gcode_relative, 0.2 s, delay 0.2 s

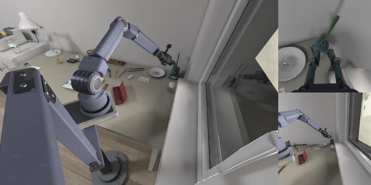R 733 253 159, 77 6 -64, 34 -89 32, 28. Camera 144 -386 659, 30 64 -71, 91 -42 0

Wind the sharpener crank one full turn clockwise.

G91 G1 X0.0 Y-8.6 Z-7.5 A-6.2 B0.6 C4.0 S27.8
